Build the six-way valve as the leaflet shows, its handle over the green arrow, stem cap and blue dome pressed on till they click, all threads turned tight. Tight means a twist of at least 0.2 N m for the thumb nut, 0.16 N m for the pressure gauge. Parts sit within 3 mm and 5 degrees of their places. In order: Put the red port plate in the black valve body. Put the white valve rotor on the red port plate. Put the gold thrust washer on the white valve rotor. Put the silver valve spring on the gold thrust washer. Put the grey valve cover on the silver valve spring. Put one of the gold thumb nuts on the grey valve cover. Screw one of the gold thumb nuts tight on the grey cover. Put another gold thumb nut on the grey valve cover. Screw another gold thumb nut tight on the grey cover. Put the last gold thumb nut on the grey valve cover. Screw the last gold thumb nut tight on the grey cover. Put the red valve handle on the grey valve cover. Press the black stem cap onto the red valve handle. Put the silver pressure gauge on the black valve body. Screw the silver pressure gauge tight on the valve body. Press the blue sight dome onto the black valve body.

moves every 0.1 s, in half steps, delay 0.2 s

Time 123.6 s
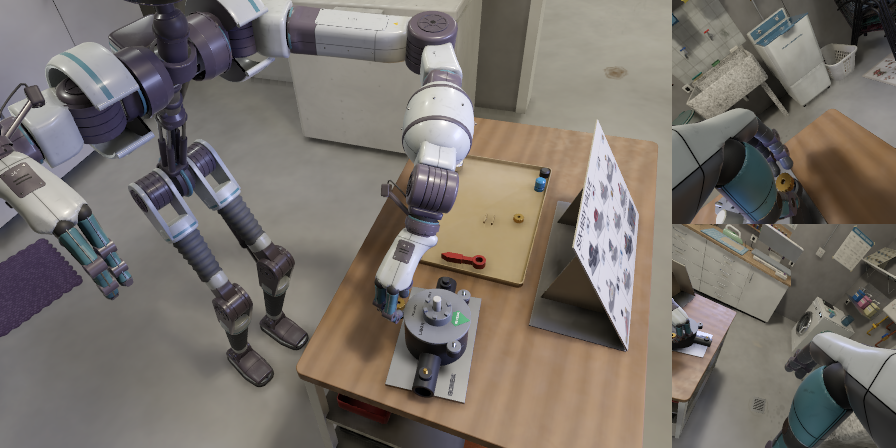C544 R399627371500600500578500437119t521486652i530630654m506630655e277626393 L507720412501600501552499586031t522469653i534418654m509417654e538646543

L499502502500442500500
L500498500500440500500
L499502502500436500500
L500500500500432500500
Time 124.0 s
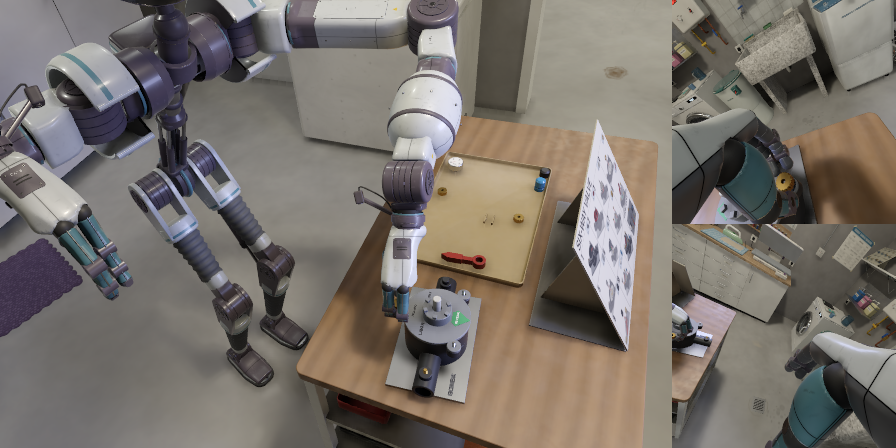C544 R399626370500600500578500437119t521486652i530630654m506630655e277627393 L507720412500600500507500600031t521468653i534417654m509416654e539636545

L501500498501428498500e493518474
L499500497501418498500
L499500497499406497500e481524436
L498502499502394496500e476522417
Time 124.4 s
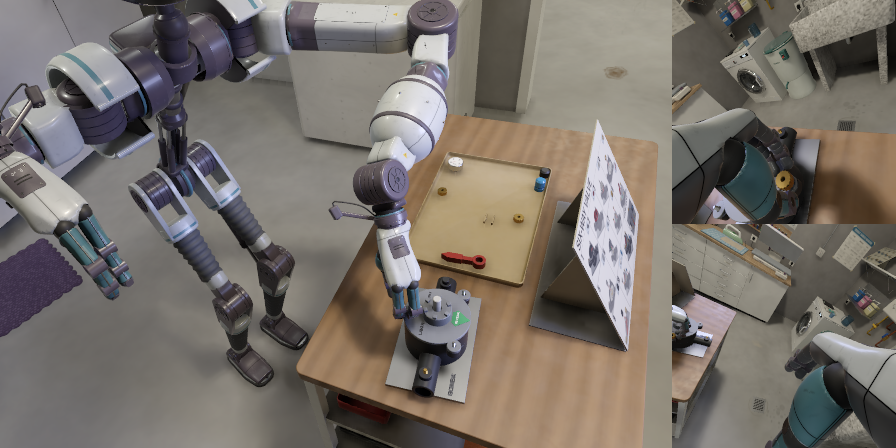C544 R399627370500600500578500437119t521486652i530630654m506630655e277627393 L507720413499600500466499594031t521468653i534417654m509416654e538639543

L501500498502388496500
L504502497504384497500m500499501e457530392
L503502499504384497500e451528391
L503500499504384497500e447488386
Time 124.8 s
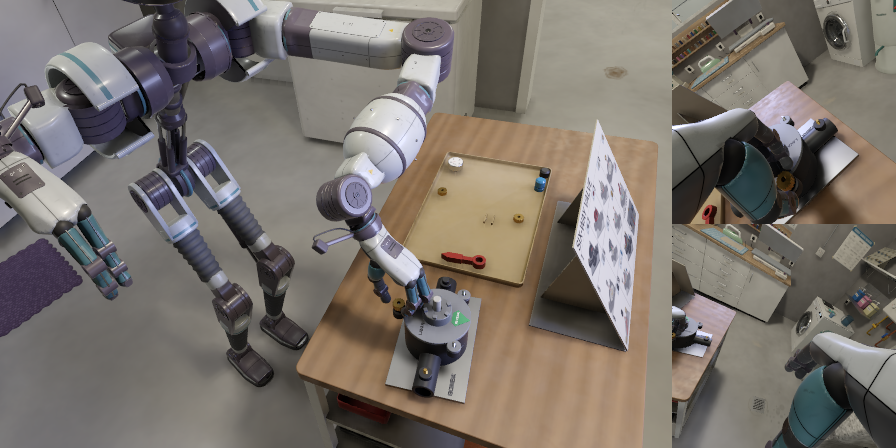C544 R399626370500600500578500437119t521486652i530630654m506630655e277626393 L506719412499600499413499550030t521468653i534417654m509418654e534644529

L500502500505388498500e444446387
L500498500506412497500e452434410
L498496499505444496500e467452442
L499498502504472497500
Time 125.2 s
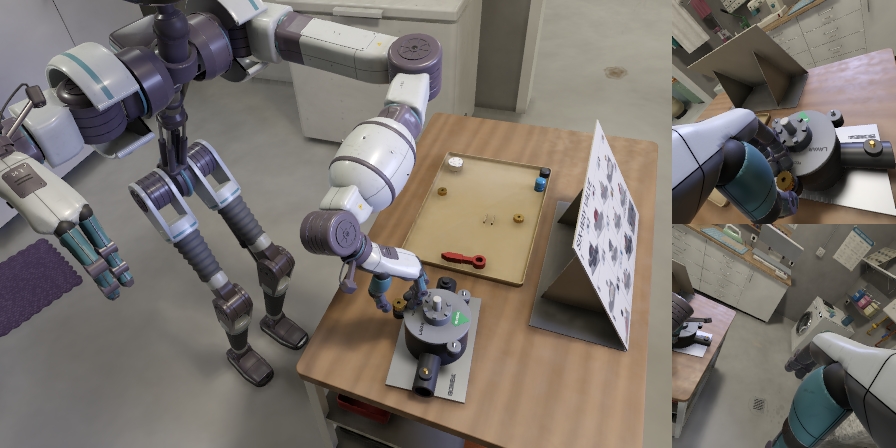C544 R399627370500600500578500437119t521486652i530630654m506630655e277626393 L507720412499600498404498472030t521468653i534417654m509417655e525643508

hold
hold
hold
L498500499500502500500t500499500m500502500
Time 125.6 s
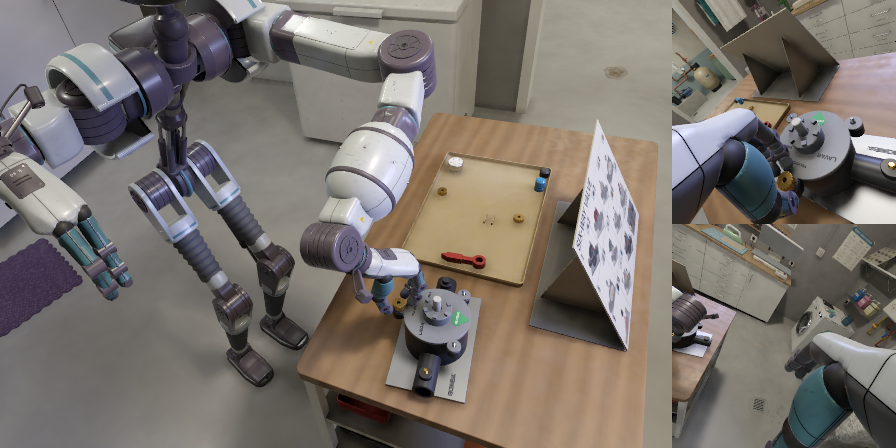C544 R399627370500600500578500437119t521486652i530630654m506630655e277627393 L507720412500600500414500448030t521468653i534417654m509417655e521637501

L498500499500504500500t500496500i500503500m500505500
L500500500500506500500m500505500
L502500501500508500500t500496500i500504500m500505500
L502500501500516500500t500497501i500504501m500505500e505486507
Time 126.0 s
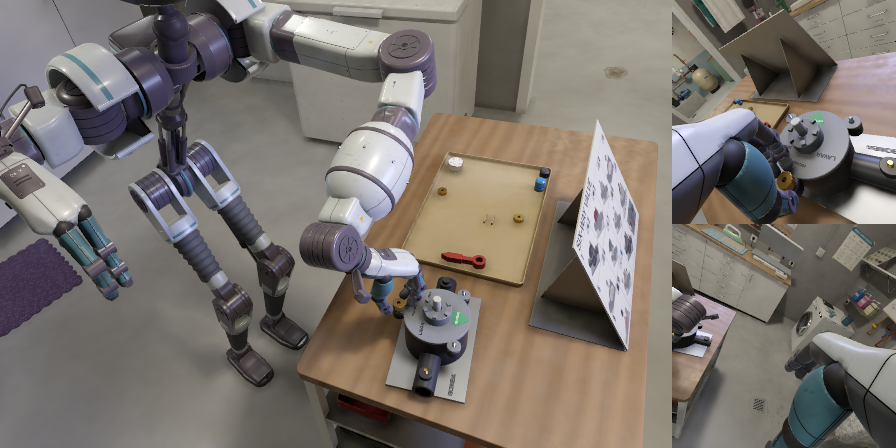C544 R399627370500600500578500437119t521486652i530630654m506630655e277627393 L507720412500600500414500449028t522467653i534418654m509419655e521637501

L500500500500528500500t500497501m500505500
L500498500500556500500t500502500i500505500m500505500
L499500502499584502500i500507499m500500499e535462559
L499500502499600502500t500494499i500503499m500503499
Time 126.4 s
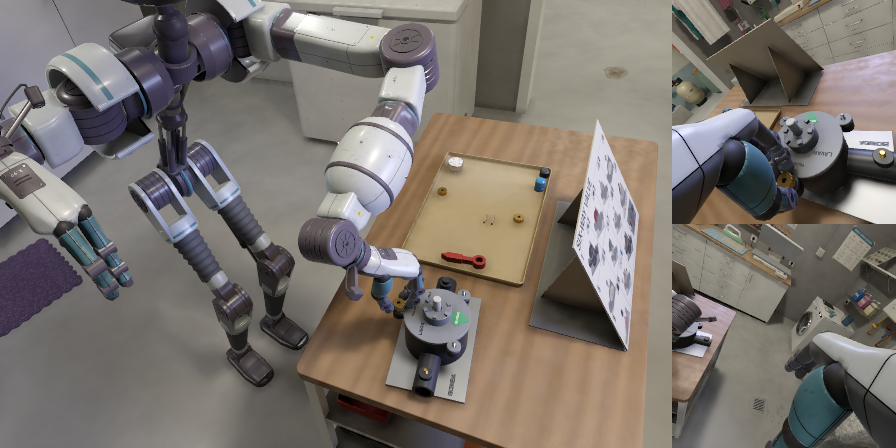C544 R399627370500600500578500437119t521486652i530630654m506630655e277627393 L507720412500600500408501460020t522464654i534422655m509425655e522635502

L497500501499604502500t500488498i499504498m500504498e543462586
L497500501499604502500t501484496i498506497m500507497e542470592
L498500499496604503500i498508497e539476595
L498500499496604503500
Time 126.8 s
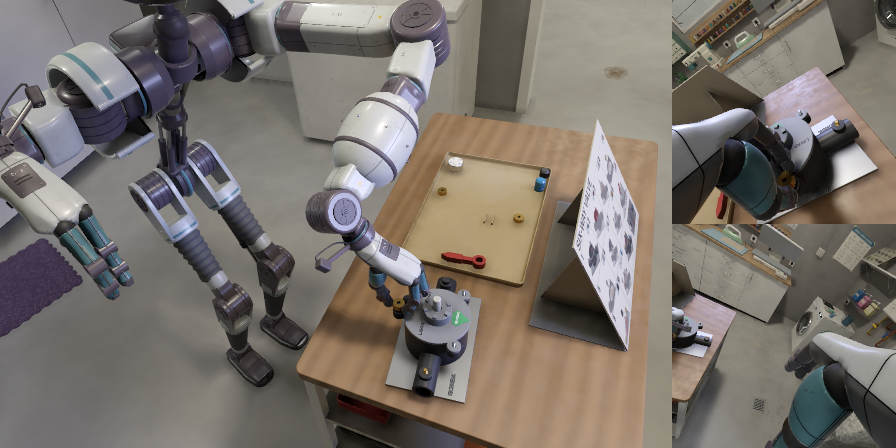C544 R399627370500600500578500437119t521486652i530630654m506630655e277626393 L507720412501600501403500524017t522462654i534424655m509426655e529627515

L497498501498602504500i499508498e528484585
L497498501498594504500t501487497e517476563
L496500500497584505500
L496500500497574505500e498450517
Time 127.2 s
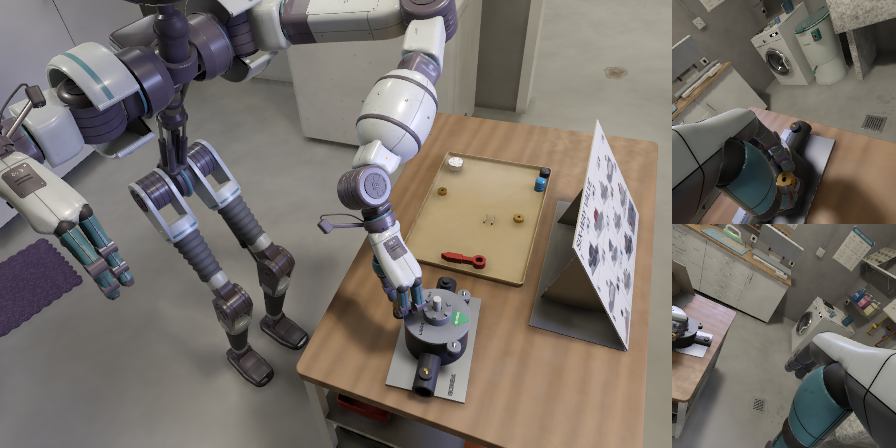C544 R399627370500600500578500437119t521486652i530630654m506630655e277626393 L507720413502600501451500587016t522461653i534424655m509425654e535623532

L497500501498558504500
L496498500501546503500
L496498500501542503500
L496500500500542504500
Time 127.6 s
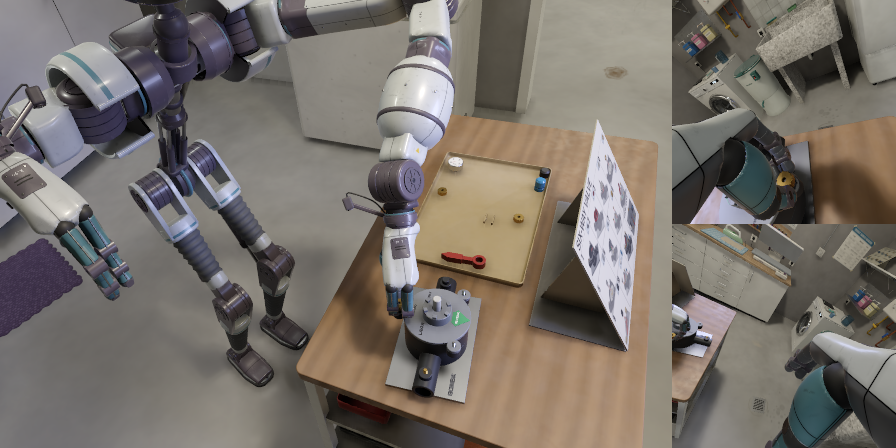C544 R399627370500600500578500437119t521486652i530630654m506630655e277626393 L507720412502600500497500600016t521461653i534424655m509425654e535614537

L496498500500542504500e515560519
L496498500501546503500e521604529
L496498500501548503500e517624527
L496498500501548503500e508620515
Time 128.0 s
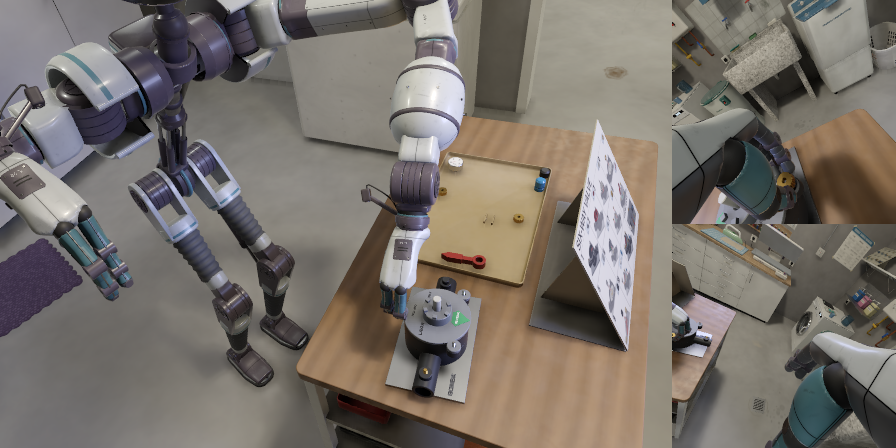C544 R399627370500600500578500437119t521486652i530630654m506630655e277626393 L507720412501600500527500596016t520461653i534425655m509425654e536616537

L496498500501554503500e498620504
L496498500501566503500e487626482
L496498500501578503500e477606458
L496498500501588503500
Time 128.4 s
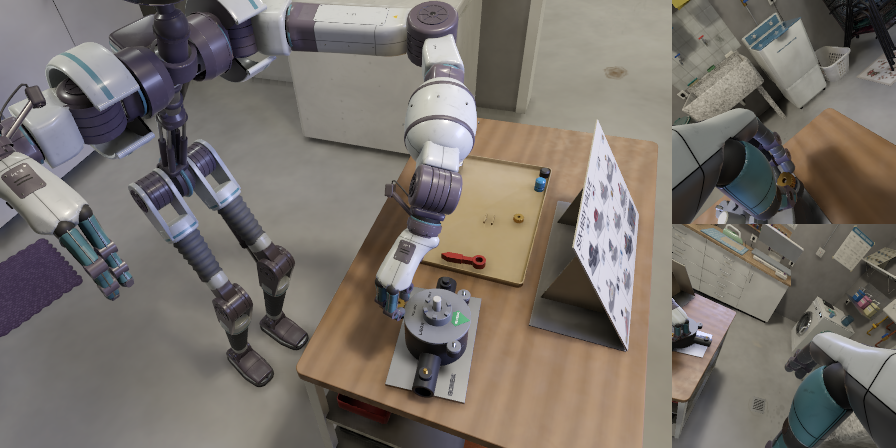C544 R399627370500600500578500437119t521486652i530630654m506630655e277626393 L507720412501600500556500583016t521462654i534425655m509426654e538640541

L496498500502594501500
L496498500502570501500e474506425
L496496500504532502500
L496496503504508500500
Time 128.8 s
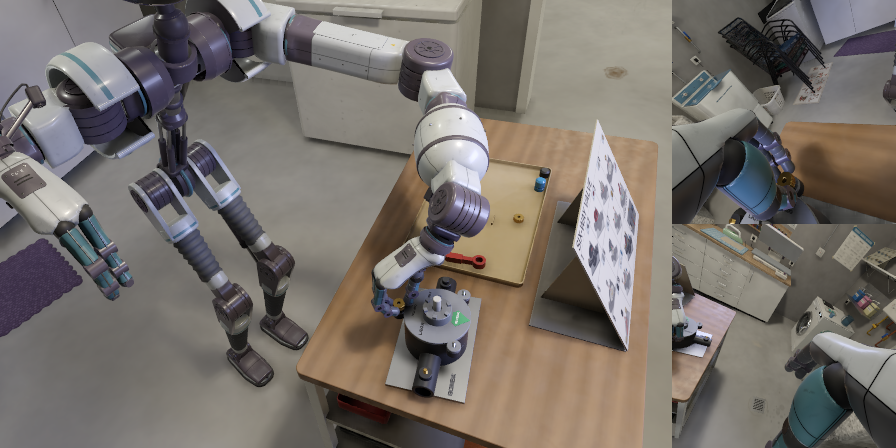C544 R399627370500600500578500437119t521486652i530630654m506630655e277626393 L507720412500600498595500530016t521462654i534425655m509426654e533655529

hold
Lt502487497i499505499m500505498
L496498503502498501500t501495499i500502499m500502499
L496498503502494501500t500501500i500499500m500500499
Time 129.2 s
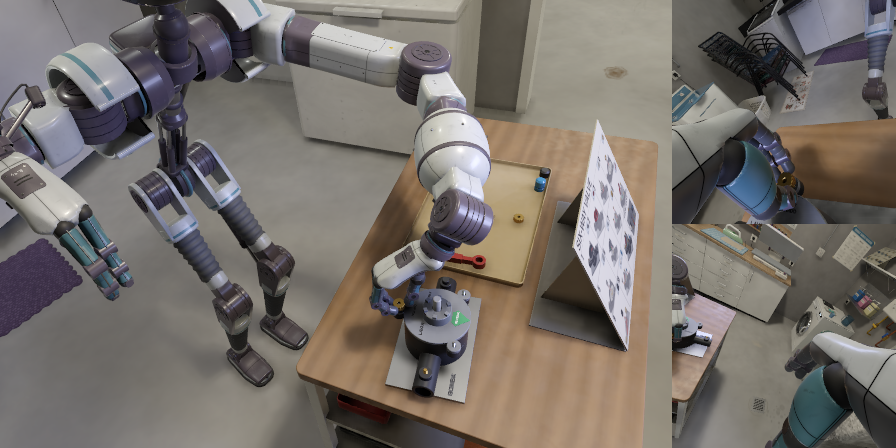C544 R399627370500600500578500437119t521486652i530630654m506630655e277627393 L507720412500600499597500523016t521462654i534425655m509426654e531655524

L496498503502488501500m500499500
L499498502502478501500i500499500
L499498502500452500500t501500500i500499500m500499500
L499498502500420500500t501501500i500497500m500498500e529480578
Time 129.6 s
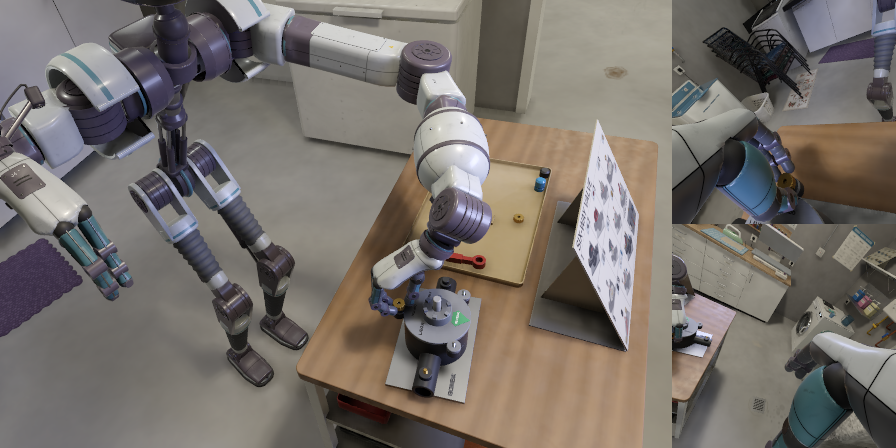C544 R399627370500600500578500437119t521486652i530630654m506630655e277627393 L507720412501600500596500528020t521465654i534424655m509425654e531655525

L498498504499410502500t501505500i500494500m500493500e531458579
L498496504498418504500t501505499i500494500m500493500
L496500503498426504500t500502499
L497502501499430502500e514454539
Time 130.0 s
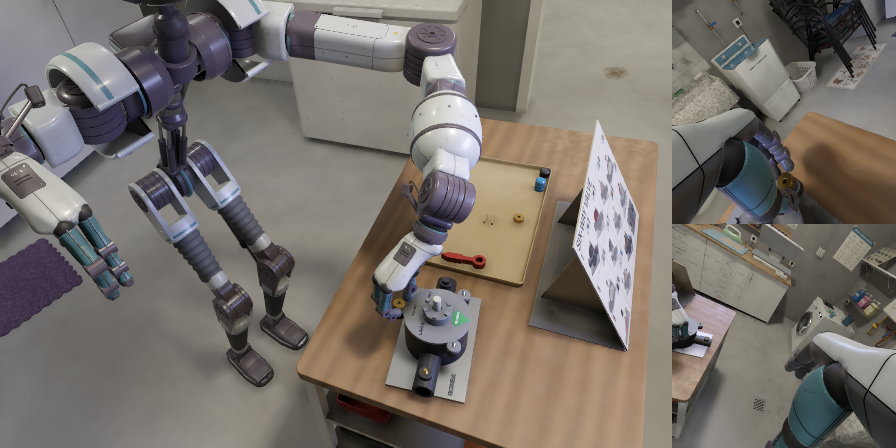C544 R399626370500600500578500437119t521486652i530630654m506630655e277626393 L507720412501600501570499572027t521467654i534420655m509421654e536650537

L498500499497436501500t500498500
L500498500497440501500e505440512
L499500502500442500500
L500498500500440500500
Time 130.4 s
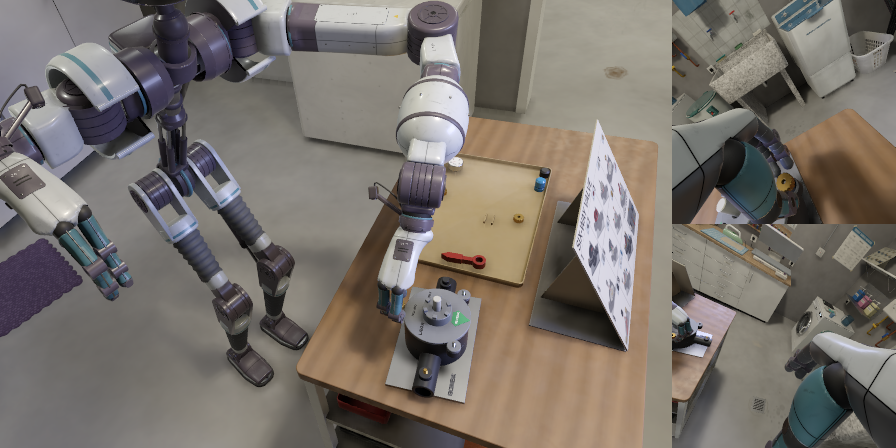C544 R399627370500600500578500437119t521486652i530630654m506630655e277627393 L507720412500600500530500595031t522468653i534417655m509417654e539641544

L497504501500438500500
L498500499500434500500e498512490
L501500498500430500500
L501502498499420497500
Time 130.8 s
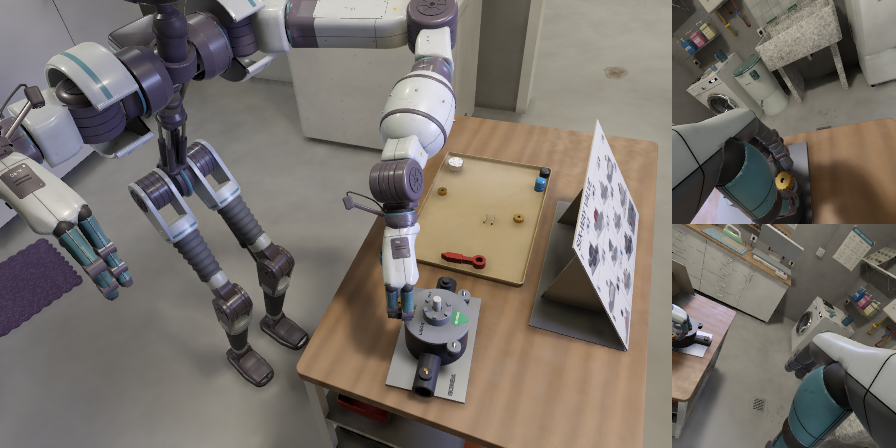C544 R399627370500600500578500437119t521486652i530630654m506630655e277626393 L507720413500600500493500600030t522467653i534417655m509417654e539636545

L499500497499410497500e486524445
L498500499501398498500
L499500497501390498500e469520405
L501502498504386497500
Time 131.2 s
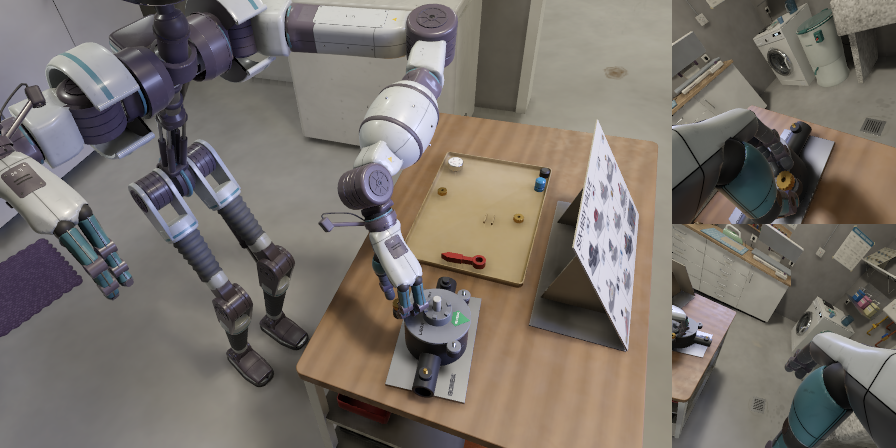C544 R399627370500600500578500437119t521486652i530630654m506630655e277627393 L507720412499600499435500576030t522467653i534417655m509417654e537641539

L502500496504384497500e450534388
L500504500505384498500m500498501e446522391
L500502500505386498500e445474390
L499500502506404497500e451446404
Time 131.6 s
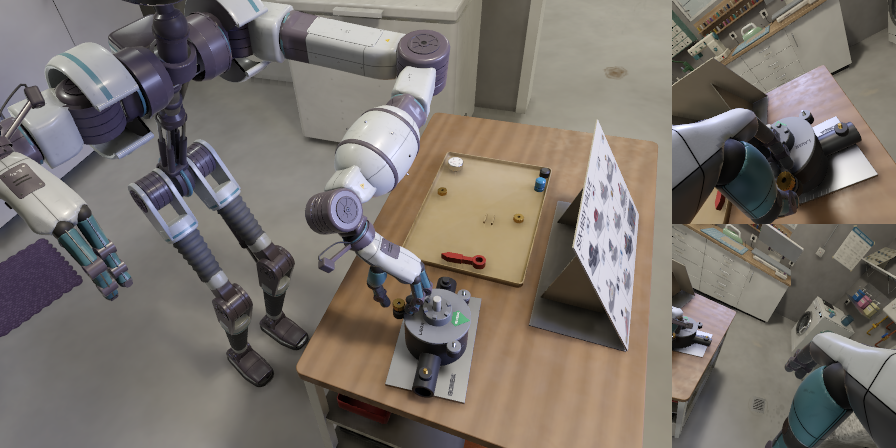C544 R399627370500600500578500437119t521486652i530630654m506630655e277626393 L507720412499600498400499507030t522467653i534417655m509417654e531647520

L498496499505434496500e464448434
L497498501504464497500e480470465
hold
hold
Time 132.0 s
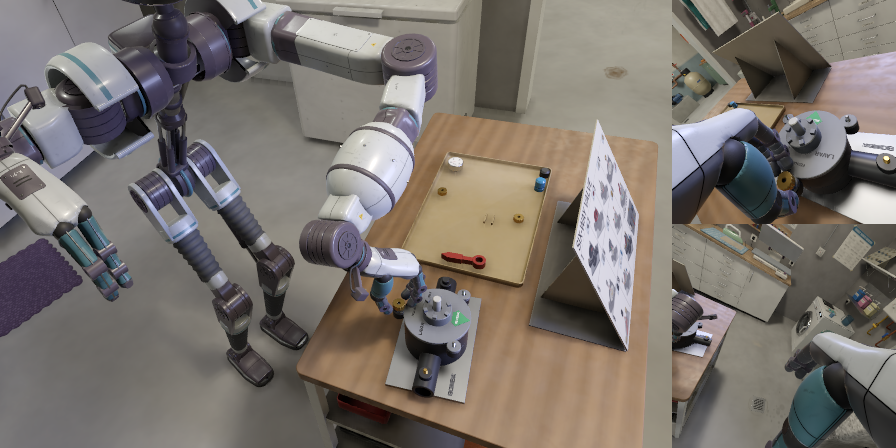C544 R399627370500600500578500437119t521486652i530630654m506630655e277626393 L507720412500600499413500451030t522467653i534417655m509417655e522640503

L502500501
Lm500501500
Lt500496500i500504500m500505500
L500500500500502500500t500495500i500505500m500506500
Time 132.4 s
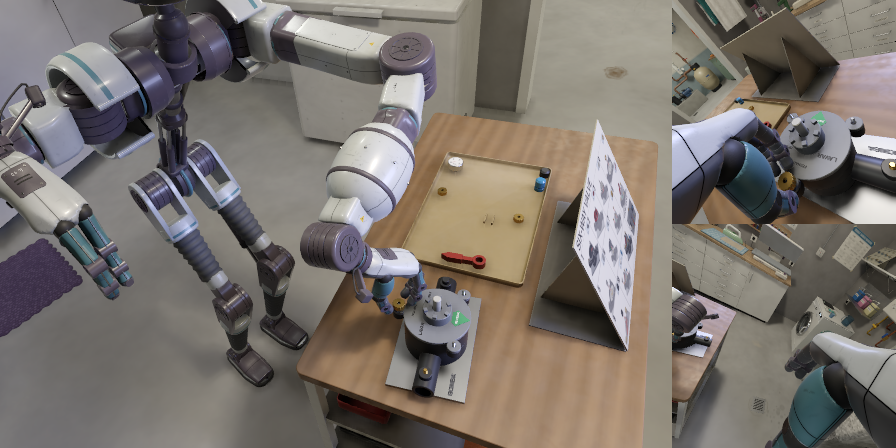C544 R399627370500600500578500437119t521486652i530630654m506630655e277627393 L507720412500600500414500448030t522467653i534417655m509417655e521639501

L500500500500506500500t500495500i500505500m500506500
L500500500500508500500t500495500i500505500m500506500
L500500500500512500500t499501500i500505500m500506500
L500500500500520500500i500501500m500503500
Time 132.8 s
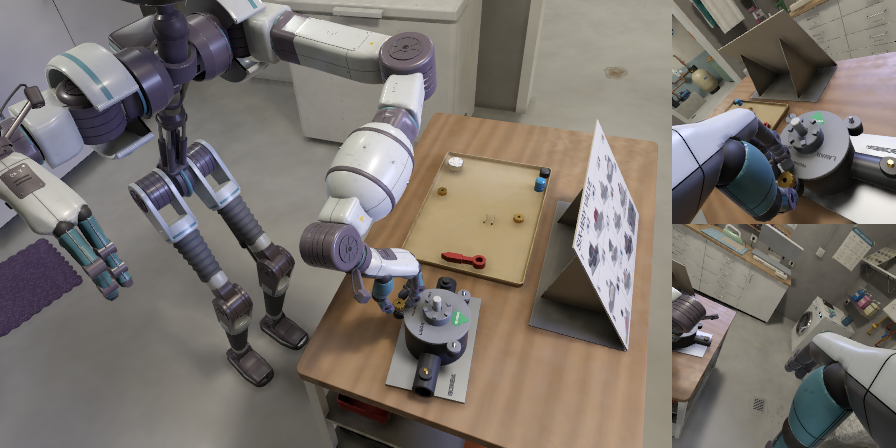C544 R399627370500600500578500437119t521486652i530630654m506630655e277627393 L507720412500600500413500451021t522463653i534422655m509423655e521638501

L500500500499544502500t500494498i499502499m500502498e517476527
L500500500499576502500t501488497i499504498m500503497
L500500500499596502500t501491498i499504499m500503498e539456568
L500500500497602501500t501491498i499504499m500504499
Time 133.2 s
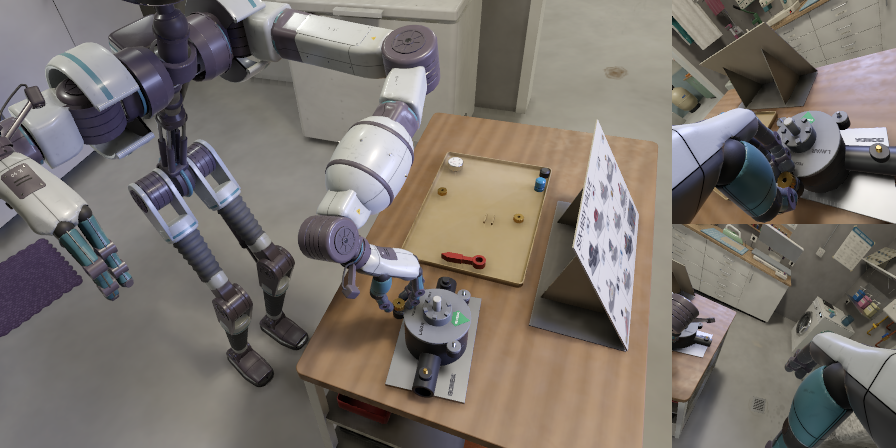C544 R399627370500600500578500437119t521486652i530630654m506630655e277626393 L507720412500600501404500472018t521463653i534423655m509425655e523636504

L500498500497604501500t500491498i499505499m500504499e543466590
L500500500499604502500t501490497i499506498m500505498
L498498499499604502500t501489497m499506497e535478593
L498498499498604504500t501488497i499507498e529480587
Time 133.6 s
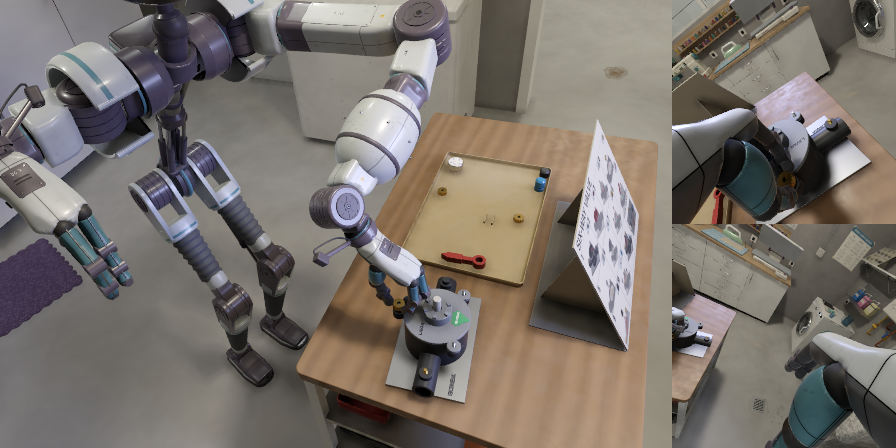C544 R399627370500600500578500437119t521486652i530630654m506630655e277626393 L507720412501600501410500543017t522462653i534423655m509426655e531628519

L497498501495598504500e522478575
L497498501497588505500
L496498500498580504500e502456526
L496498498498566504500
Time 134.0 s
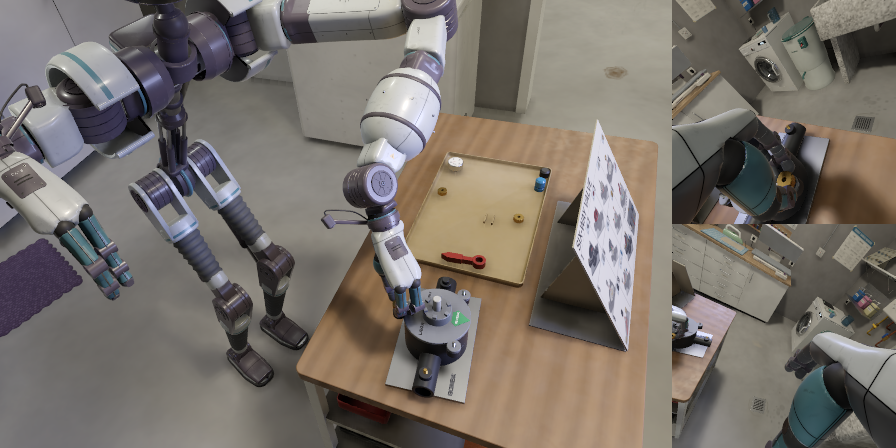C544 R399627370500600500578500437119t521486652i530630654m506630655e277626393 L507720413502600501452500588016t522461653i534424655m508426654e536623535

L496498498498552504500e493456496
L497498501500544504500
L496498498501544503500
L496498498499544502500e511550517
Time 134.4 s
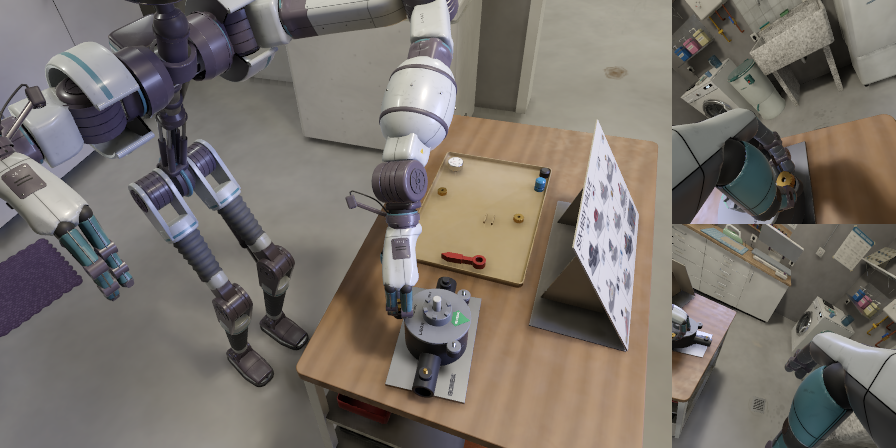C544 R399627370500600500578500437119t521486652i530630654m506630655e277626393 L507720413501600500503500600016t521461653i534424655m508425654e536615538

L496498500499546502500e519600528
L496498500501548503500e516620526
L496498500501550503500e507618513
L496496500501554503500e497614501
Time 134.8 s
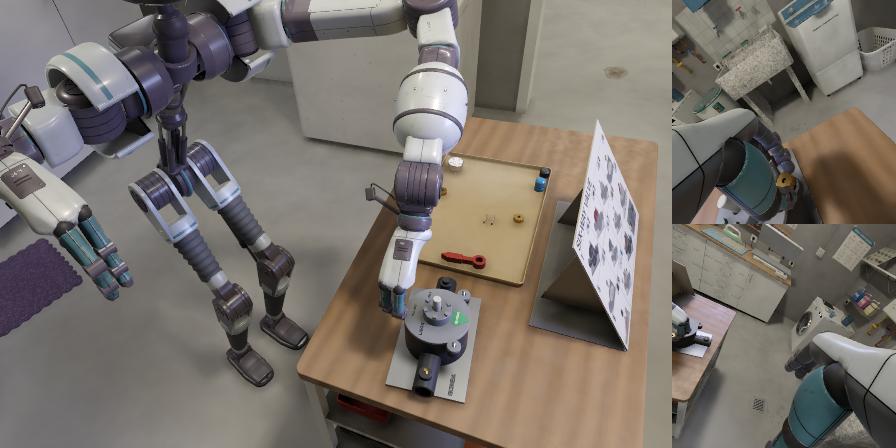C544 R399627370500600500578500437119t521486652i530630654m506630655e277626393 L507720412501600499535500594016t521462653i534425655m508426654e537623540

L496496500501566503500e485626481
L496496500502580501500e475606453
L496498500502590501500
L496496500502596501500m501504498
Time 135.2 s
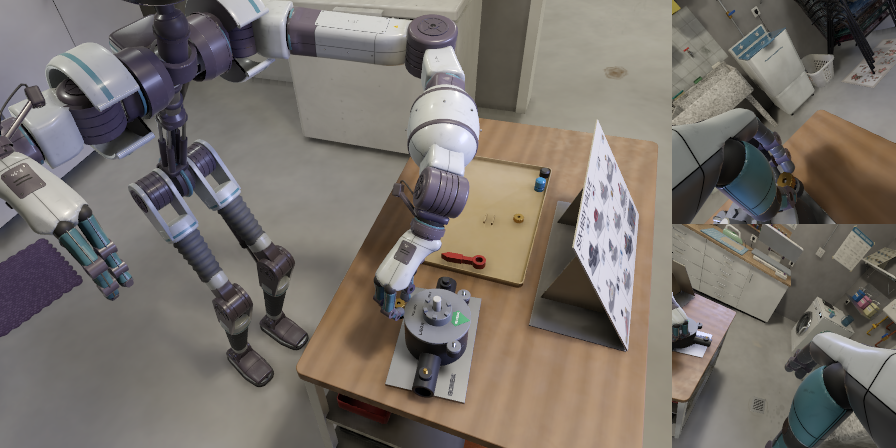C544 R399626370500600500578500437119t521486652i530630654m506630655e277626393 L507720412501600499570500571016t521462653i534425655m508426654e537647540

L496496500504570502500
L496496500504532502500e485496460
hold
hold
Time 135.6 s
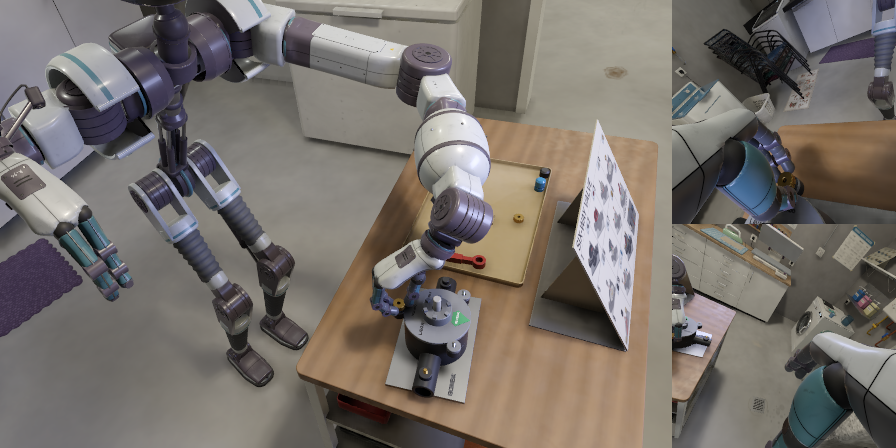C544 R399627370500600500578500437119t521486652i530630654m506630655e277626393 L507720412500600499597501524016t522462653i534425655m509426654e531657526

L496496503503498499500t500489497i499505498m500503499
L496496503503496499500t500495499i500502500m500502500
L496496503502488501500t501500500i500499500m500500499
L496496503502474501500t500501500m500499500
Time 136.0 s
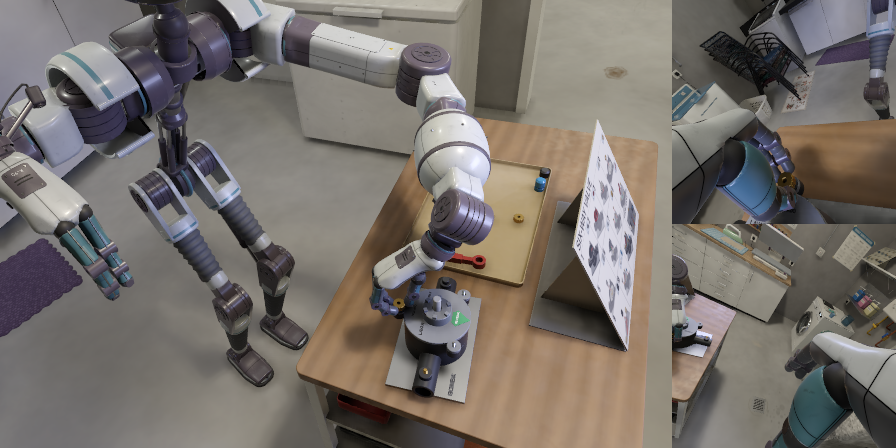C544 R399627370500600500578500437119t521486652i530630654m506630655e277626393 L507720412500600499597500524017t521462653i534425654m509426654e531656524

L498498504500444500500i500499500e522496557
L498498504500416500500t501500500i500499500m500499500e531476579
L498500504499410502500t501501500i500497500m500497500e531460579
L498496504499420502500t501504500i500494500m500493500
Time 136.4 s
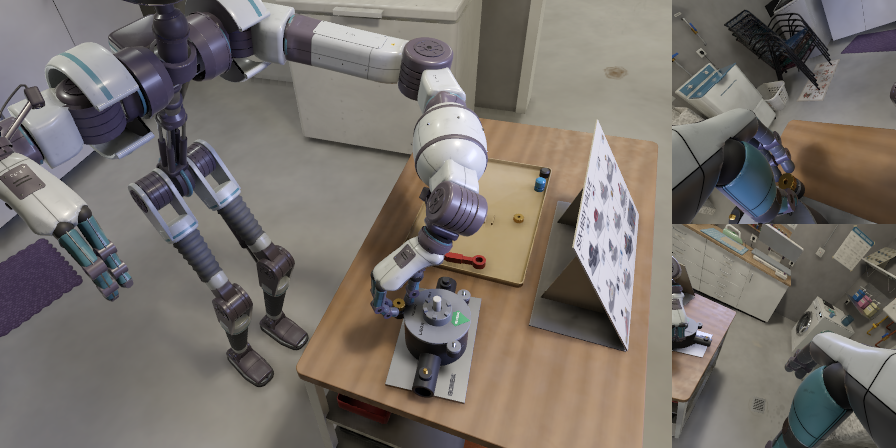C544 R399627370500600500578500437119t521486652i530630654m506630655e277626393 L507720412501600500587499549021t520465654i534424655m509425654e533655530

L498500504499426502500t501504499m500493500
L500498500499432502500t500502499i500496500e513456536
L500500500497436501500t500499500e509448521
L499500502499440502500e506446510
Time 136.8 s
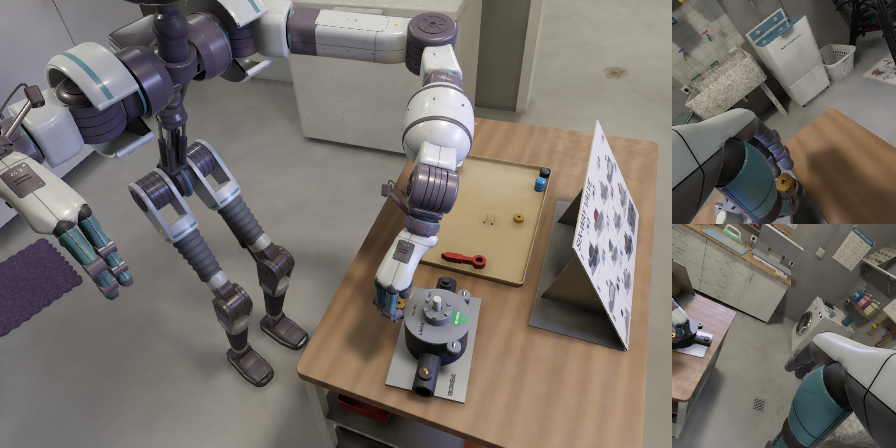C544 R399627370500600500578500437119t521486652i530630654m506630655e277626393 L507720412501600501547499588030t522468653i534418655m509418654e538647543

L498500504500440500500
L500498500500438500500
L500502500500436500500
L500502500500434500500
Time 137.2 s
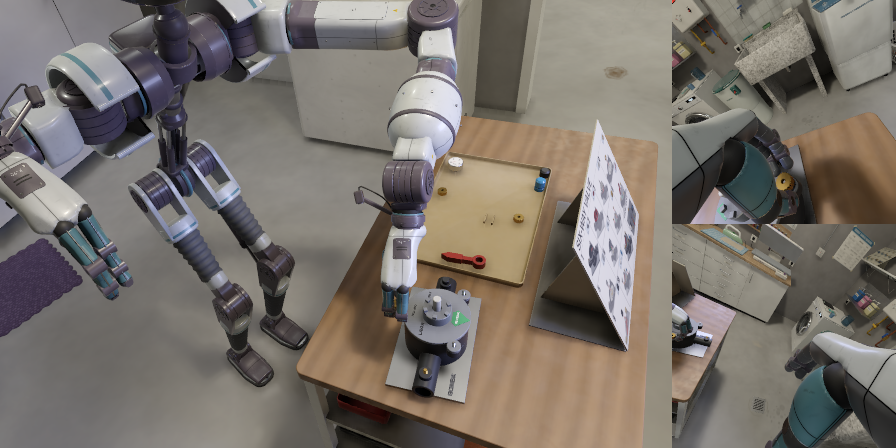C544 R399627370500600500578500437119t521486652i530630654m506630655e277627393 L507720413500600501512499599030t522467653i534417655m509417654e539637545

L501500498499428497500e494520477
L501500498499416497500
L499500497501406498500e481524436
L498502499501396498500
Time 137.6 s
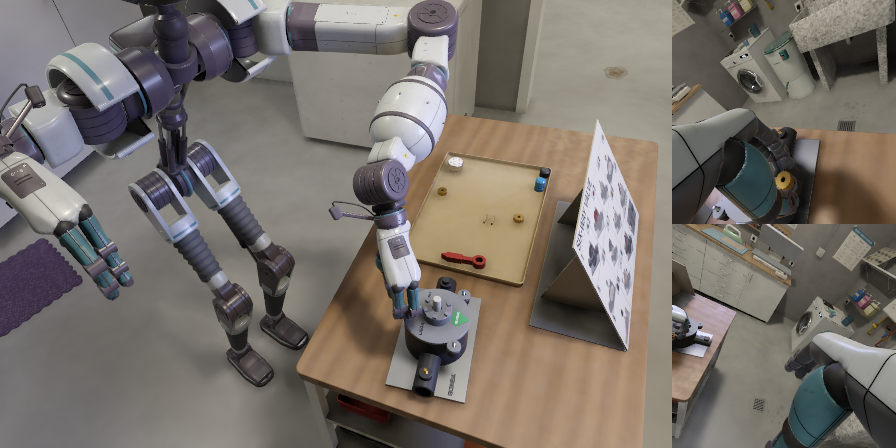C544 R399627370500600500578500437119t521486652i530630654m506630655e277627393 L507720413499600500459500591030t522467653i534417655m509417654e538640543

L501498498502388496500e465522398
L503502499504384497500m500499501
L504500497504384497500e450526388
L502502501505384498500e447488386
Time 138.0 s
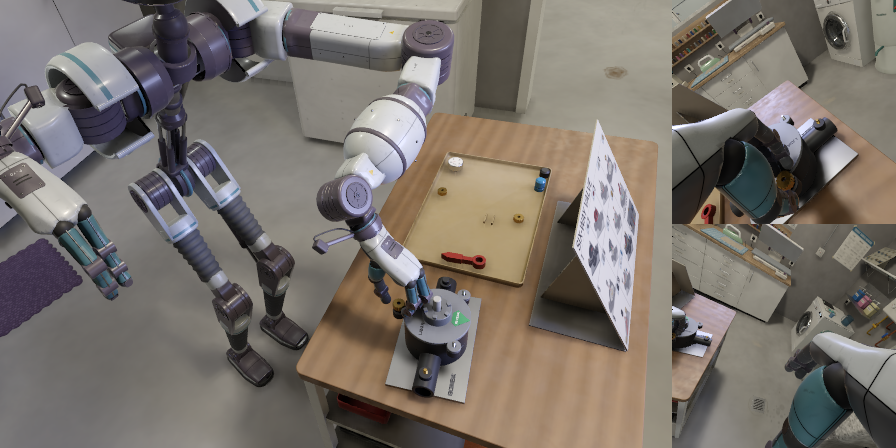C544 R399627370500600500578500437119t521486652i530630654m506630655e277626393 L506720412498600499409499540029t522467653i534417655m509418654e534646529

L500500500506388497500e446442388
L498496499505414496500e454434411
L498498499505444496500e467454442
L501498503504472497500
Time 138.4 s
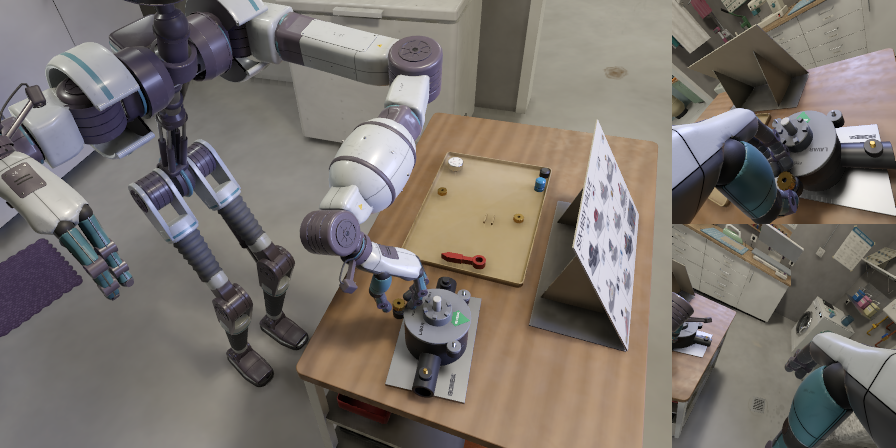C544 R399627370500600500578500437119t521486652i530630654m506630655e277626393 L507720412499600499407499464030t522467653i534417655m509417655e525644508

hold
L502500501502498501500
hold
Lt500498500i500501500m500502500
